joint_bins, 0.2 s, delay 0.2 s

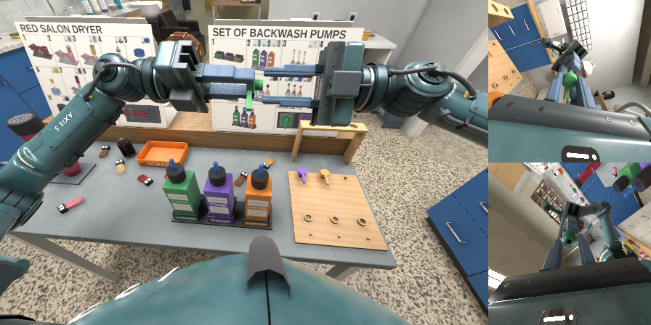R joints 79 54 -71 118 -23 30 -124, 398 -8 339, 0 100 -1, -51 -1 -86, 29. L joints 53 45 -38 117 -50 46 -163, 398 29 340, -3 -100 1, -48 2 88, 26. Torso joints 343. Base. Head 5 46. Camera 110 7 464, 69 6 -72, 9 -100 0

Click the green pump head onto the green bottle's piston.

126 136 131 127 129 139 127 68 128 128 128 128 128 128 128 24 128 128 128 128 128 128
